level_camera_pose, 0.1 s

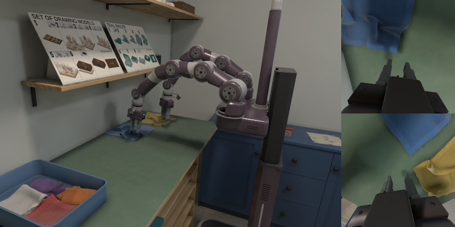R -12 504 1562, -5 100 2, -63 -5 77, 34. L -186 520 1342, -10 99 5, 91 11 -41, 34. Base. Camera 1463, 1 29 96, 100 -5 0
R497626641495600502437495577034 L453630585490599505591511459034 B500500500

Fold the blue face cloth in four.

R491629641494600502426494567034 L453632587491599505591511459034
